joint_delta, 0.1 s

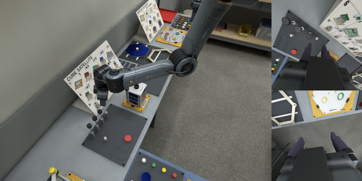R joints -18 102 -44 129 -29 -23 112, 170 -440 278, 0 0 -100, 0 -100 0, 94. L joints 6 15 36 74 -55 -73 42, 424 514 181, 16 2 -99, 42 -91 5, 36. Torso joints 769. Base. Camera 55 901 862, 27 -59 -76, -91 -42 0

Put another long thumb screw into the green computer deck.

L529484514477612446603500 B500500500
